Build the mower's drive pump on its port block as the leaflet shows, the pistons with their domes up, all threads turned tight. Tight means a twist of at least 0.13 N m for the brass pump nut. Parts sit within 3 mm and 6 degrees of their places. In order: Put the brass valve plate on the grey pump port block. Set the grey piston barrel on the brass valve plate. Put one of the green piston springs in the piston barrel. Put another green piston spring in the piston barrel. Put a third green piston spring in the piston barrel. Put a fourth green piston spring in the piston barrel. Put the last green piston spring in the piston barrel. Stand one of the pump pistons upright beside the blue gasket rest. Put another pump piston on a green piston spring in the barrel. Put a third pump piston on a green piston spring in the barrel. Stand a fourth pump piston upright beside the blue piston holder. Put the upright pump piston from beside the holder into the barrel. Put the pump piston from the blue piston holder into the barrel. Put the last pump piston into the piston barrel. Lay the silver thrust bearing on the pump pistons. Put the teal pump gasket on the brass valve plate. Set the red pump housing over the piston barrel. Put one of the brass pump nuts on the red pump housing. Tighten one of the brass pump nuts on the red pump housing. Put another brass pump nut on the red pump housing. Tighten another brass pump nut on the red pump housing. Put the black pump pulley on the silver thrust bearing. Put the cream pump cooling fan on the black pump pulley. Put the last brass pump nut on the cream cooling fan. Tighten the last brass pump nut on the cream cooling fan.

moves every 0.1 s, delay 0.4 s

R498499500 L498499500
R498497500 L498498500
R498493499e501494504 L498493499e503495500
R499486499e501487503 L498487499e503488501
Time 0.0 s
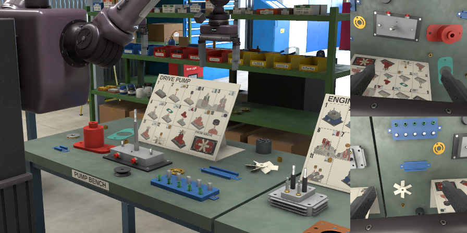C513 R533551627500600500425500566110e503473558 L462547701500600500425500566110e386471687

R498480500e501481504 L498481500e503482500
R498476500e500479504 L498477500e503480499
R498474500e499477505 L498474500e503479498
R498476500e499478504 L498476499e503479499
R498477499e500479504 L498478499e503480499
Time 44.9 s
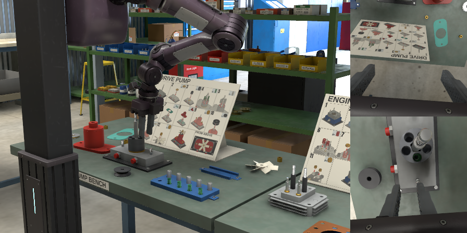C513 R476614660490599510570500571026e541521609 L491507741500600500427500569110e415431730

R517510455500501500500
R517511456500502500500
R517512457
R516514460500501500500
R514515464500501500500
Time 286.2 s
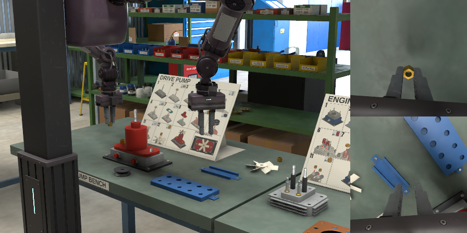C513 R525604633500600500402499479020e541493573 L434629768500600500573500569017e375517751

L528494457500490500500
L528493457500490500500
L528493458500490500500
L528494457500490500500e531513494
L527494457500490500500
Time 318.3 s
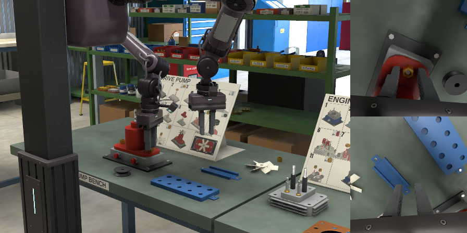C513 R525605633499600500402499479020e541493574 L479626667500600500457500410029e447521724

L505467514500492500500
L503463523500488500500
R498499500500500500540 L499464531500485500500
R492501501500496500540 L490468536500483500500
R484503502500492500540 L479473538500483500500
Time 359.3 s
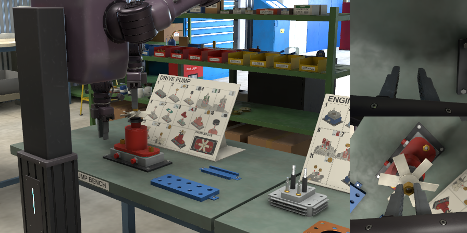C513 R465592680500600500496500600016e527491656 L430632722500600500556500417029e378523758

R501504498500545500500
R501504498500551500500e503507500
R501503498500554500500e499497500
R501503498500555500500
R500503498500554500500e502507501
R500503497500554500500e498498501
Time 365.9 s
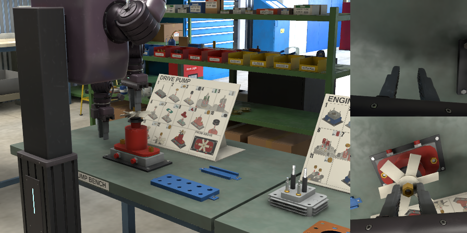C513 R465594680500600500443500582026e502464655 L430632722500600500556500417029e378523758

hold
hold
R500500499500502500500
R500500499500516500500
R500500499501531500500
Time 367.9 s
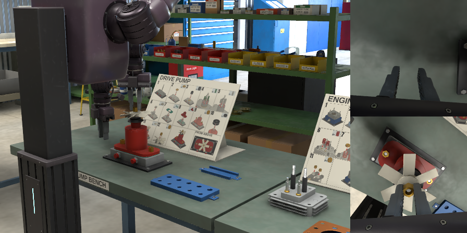C513 R465594680500600500596500471016e519479656 L430632722500600500556500417029e378523758

R500500498500554500500e508512500
R499500499500554500500
R499500499500554500500
R499500499500554500500e506511500
R499500499500553500500
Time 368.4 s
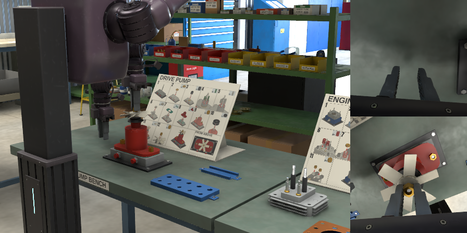C513 R466594680500600500524500403016e523485656 L430632722500600500556500417029e378523758

R500500499500553500500
R500500499500553500500e506511499
R500500499500547500500
R500500499500539500510
R500500499500523500500
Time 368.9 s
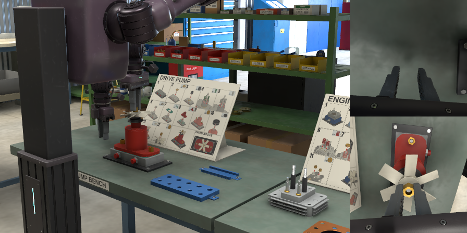C513 R466594680500600500430500428016e527492656 L430632722500600500556500417029e378523758

hold
hold
hold
hold
hold
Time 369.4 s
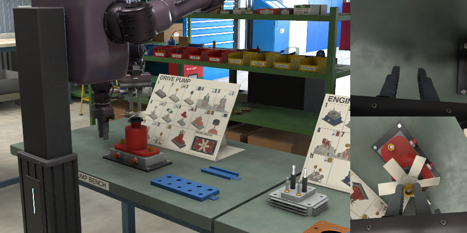C513 R465594680500600500403500478016e528496656 L430632722500600500556500417029e378523758

R500499498
R500498498500498500500
R500498498500485500500
R500499498501470500500e498492499
R500500498501459500500
R499500499500452500500
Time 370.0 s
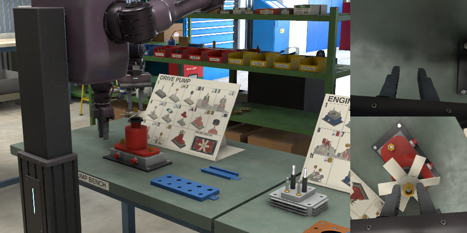C513 R465594680500600500403500476026e528496656 L430632722500600500556500417029e378524758

R499499499500449500500e495488500
R500499499500448500500
R500499498500449500500
R500500498500449500500e495488499
R500500498500448500500
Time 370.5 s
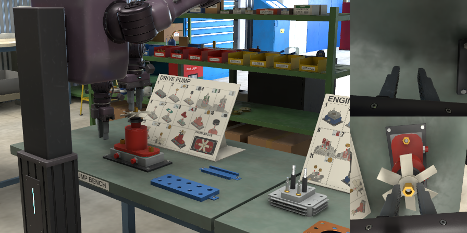C513 R465594680500600500447500415026e526490656 L430632722500600500556500417029e378523758

R500499499501449500500
R500499499500449500500e494488499
R500499499500449500500
R500500499500449500500
R500500498500449500500e493488499
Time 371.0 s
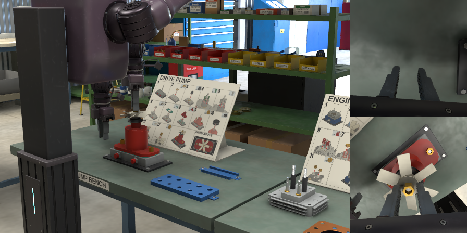C513 R465594680500600500541500409026e523484656 L430632722500600500556500417029e378523758

R500499499501448501500
R500499498500448500500
R500500498500449500500e490488500
R500500499500449500500
R500499499500449500500
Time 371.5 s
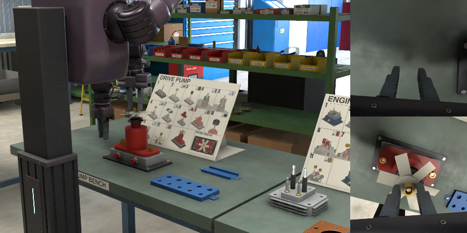C513 R465594680500600500599500484026e518478656 L430632722500600500556500417029e378524758

R500499499500449501500
R500500498500449501500e489488498
R500500498501449500500
R500499498501449500500
R500499498500449500500
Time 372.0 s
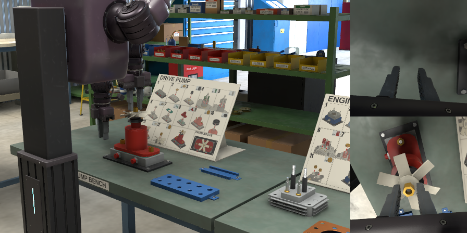C513 R465594680500600500569500572026e513472656 L430632722500600500556500417029e378523758

R500499499500449500500
R500500499500450500500e486490499
R500500498500455500500
R500499498500463500500
R500499499500479500500
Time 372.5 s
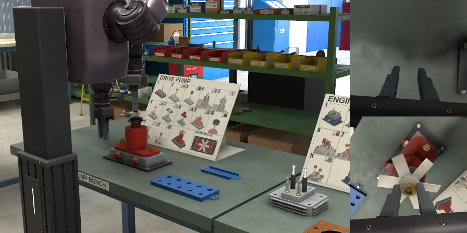C513 R465594680500600500479500598026e506466655 L430632722500600500556500417029e378523758

R500500499500493500500
hold
hold
R500499499500501500474
hold
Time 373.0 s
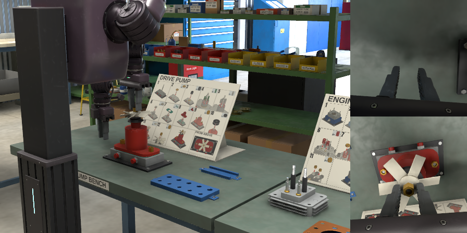C513 R465594680500600500431500573026e502463655 L430632722500600500556500417029e378523758

hold
hold
hold
hold
R500499498501502500500
R500500498501515500500
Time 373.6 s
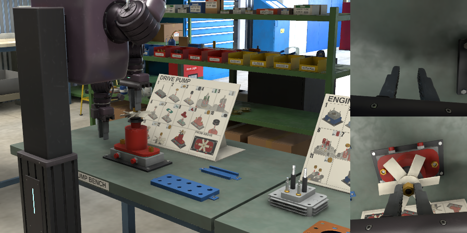C513 R465594680500600500432500573016e502463655 L430632722500600500556500417029e378523758

R500500498500530500500
R500500498500541500500e510507502
R500500498500548500500
R500500498500550500500
R500500498500551500500
R500500498500551500500e512510501
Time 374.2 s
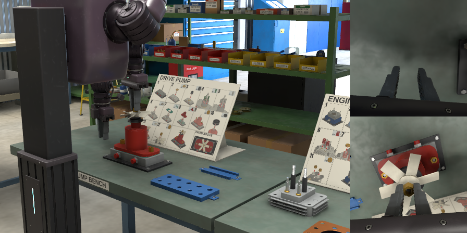C513 R465594680500600500458500591016e505465655 L430632723500600500556500417029e378523758

R500500498500551500500
R500500498500552500500
R500500498500552500500e512511501
R500500498500551500500
R500500498500551500500
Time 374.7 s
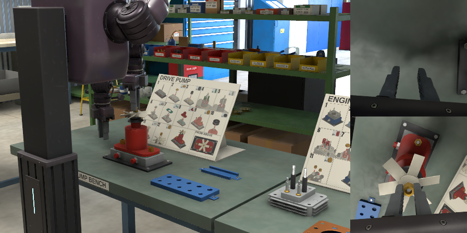C513 R465594680500600500550500587016e512471655 L430632722500600500556500417029e378524758

R500500498500551500500e510511501
R500500498500551500500
R500500498500551500500
R500500498500551500500e508511500
R500500498500551500500
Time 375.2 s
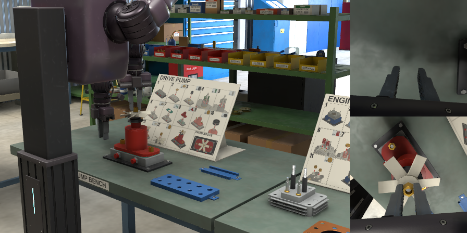C513 R465594680500600500600500507016e518477656 L430632723500600500556500417029e378523758

R500500498500551500500
R500500498500552500500
R500500498500552500500e506510501
R500500498500551500500
R500500498500551500500
